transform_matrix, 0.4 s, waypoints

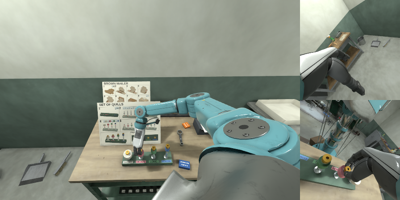R 365 -270 940, 0 0 -100, -45 89 0, 13, tips 14 34 123, 24 61 125, 7 62 124. L 330 461 1231, 1 0 -100, -87 -50 -1, 96, tips 15 12 123, 21 -106 124, 4 -106 125. Base. Head -46 36. Camera 87 -63 1541, 56 -58 -59, -72 -70 0
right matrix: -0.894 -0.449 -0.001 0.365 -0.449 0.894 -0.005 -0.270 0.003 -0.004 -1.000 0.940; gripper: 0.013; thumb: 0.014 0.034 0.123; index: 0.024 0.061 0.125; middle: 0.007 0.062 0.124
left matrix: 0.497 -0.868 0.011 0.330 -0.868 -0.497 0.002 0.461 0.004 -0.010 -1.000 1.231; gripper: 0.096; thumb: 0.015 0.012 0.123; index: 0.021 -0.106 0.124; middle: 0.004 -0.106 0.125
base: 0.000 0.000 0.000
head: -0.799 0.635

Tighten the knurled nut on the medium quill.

right matrix: -0.953 0.302 -0.001 0.365 0.302 0.953 0.000 -0.270 0.001 0.000 -1.000 0.940; gripper: 0.000; thumb: 0.018 0.049 0.118; index: 0.022 0.053 0.122; middle: 0.006 0.055 0.122
left matrix: 0.497 -0.868 0.010 0.329 -0.868 -0.497 0.002 0.461 0.003 -0.010 -1.000 1.231
head: -0.796 0.635
